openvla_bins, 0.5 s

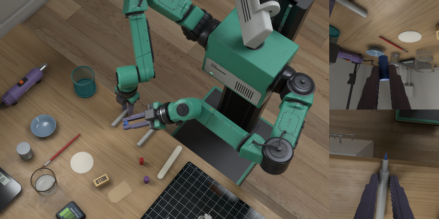R -135 0 1744, -6 47 88, 78 57 -25, 19. L -123 47 1559, -84 21 50, 7 96 -28, 14. Camera 1571, 5 -46 -89

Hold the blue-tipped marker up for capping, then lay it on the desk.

129 120 109 128 130 131 0 131 127 128 137 118 122 0
